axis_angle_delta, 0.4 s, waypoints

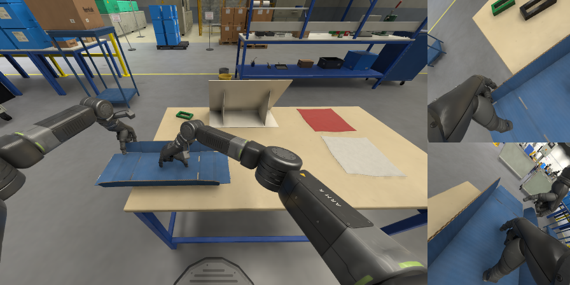R 509 183 14, 1 2 -100, -2 100 2, 70, tips 16 -13 122, 16 100 125, 6 44 74, -10 40 66, -21 39 59. L 584 394 53, -39 0 -92, -92 -1 39, 55, tips 16 0 125, 15 -95 125, 6 -44 74, -10 -40 67, -21 -39 60. Base. Head 0 39. Camera 119 1 534, 72 0 -69, 0 -100 0

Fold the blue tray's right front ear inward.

right position: -0.2 -0.3 -2.0; rotation: -0.71 0.56 -0.42 1.2; gripper: 5.5; thumb: 0.3 0.5 0.1; index: 0.0 -0.9 0.2; middle: 0.0 0.0 0.0; ring: 0.0 0.0 0.0; little: 0.0 0.0 0.0
left position: -0.3 2.6 0.3; rotation: 0.37 -0.92 0.10 0.4; gripper: 6.7; thumb: -0.1 1.0 -0.1; index: 0.0 -1.0 -0.1; middle: 0.0 0.0 0.0; ring: 0.0 0.0 -0.1; little: 0.0 0.0 0.0
base: 0.0 0.0 0.0
